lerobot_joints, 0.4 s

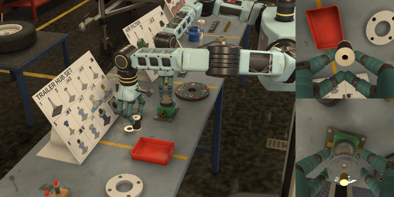R joints 104 13 -111 83 106 -74 153, 490 -18 118, 0 0 -100, 4 -100 0, 46, tips 19 -31 130, 19 31 131, -19 31 131, -19 -31 131. L joints 115 40 -124 67 -66 82 89, 578 313 191, 0 0 -100, 36 93 0, 22, tips 18 19 131, 19 -19 130, -19 -5 125, -19 5 125. Torso joints 724. Base. Camera 340 1418 904, 14 -86 -50, -99 -14 -4
{"right_j1.pos": 103.6, "right_j2.pos": 13.4, "right_j3.pos": -111.5, "right_j4.pos": 83.2, "right_j5.pos": 105.8, "right_j6.pos": -73.9, "right_j7.pos": 152.9, "right_grip.pos": 41, "right_thumb_x.pos": 19.0, "right_thumb_y.pos": -31.4, "right_thumb_z.pos": 130.3, "right_index_x.pos": 18.6, "right_index_y.pos": 31.0, "right_index_z.pos": 130.8, "right_middle_x.pos": -18.6, "right_middle_y.pos": 31.3, "right_middle_z.pos": 130.8, "right_ring_x.pos": -18.6, "right_ring_y.pos": -31.1, "right_ring_z.pos": 131.0, "left_j1.pos": 114.9, "left_j2.pos": 39.7, "left_j3.pos": -123.8, "left_j4.pos": 67.3, "left_j5.pos": -65.8, "left_j6.pos": 82.2, "left_j7.pos": 89.1, "left_grip.pos": 20, "left_thumb_x.pos": 18.4, "left_thumb_y.pos": 19.2, "left_thumb_z.pos": 130.6, "left_index_x.pos": 18.6, "left_index_y.pos": -19.2, "left_index_z.pos": 130.3, "left_middle_x.pos": -18.6, "left_middle_y.pos": -5.0, "left_middle_z.pos": 125.4, "left_ring_x.pos": -18.6, "left_ring_y.pos": 5.2, "left_ring_z.pos": 125.2, "t1.pos": 724.4, "forward.pos": 0.0, "left.pos": 0.0, "turn_left.pos": 0.0}

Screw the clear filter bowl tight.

{"right_j1.pos": 101.1, "right_j2.pos": 14.1, "right_j3.pos": -108.1, "right_j4.pos": 83.0, "right_j5.pos": 102.7, "right_j6.pos": -76.4, "right_j7.pos": 102.0, "right_grip.pos": 44, "right_thumb_x.pos": 18.5, "right_thumb_y.pos": -32.5, "right_thumb_z.pos": 131.2, "right_index_x.pos": 18.6, "right_index_y.pos": 32.2, "right_index_z.pos": 130.8, "right_middle_x.pos": -18.6, "right_middle_y.pos": 32.6, "right_middle_z.pos": 130.9, "right_ring_x.pos": -18.6, "right_ring_y.pos": -32.4, "right_ring_z.pos": 131.0, "left_j1.pos": 115.0, "left_j2.pos": 39.6, "left_j3.pos": -123.8, "left_j4.pos": 67.3, "left_j5.pos": -65.8, "left_j6.pos": 82.3, "left_j7.pos": 89.1, "left_grip.pos": 7, "left_thumb_x.pos": 18.4, "left_thumb_y.pos": -6.3, "left_thumb_z.pos": 118.9, "left_index_x.pos": 22.6, "left_index_y.pos": 16.9, "left_index_z.pos": 110.3, "left_middle_x.pos": -18.6, "left_middle_y.pos": 14.2, "left_middle_z.pos": 112.6, "left_ring_x.pos": -18.6, "left_ring_y.pos": -13.8, "left_ring_z.pos": 112.5, "t1.pos": 723.7, "forward.pos": -0.2, "left.pos": 0.0, "turn_left.pos": 0.0}
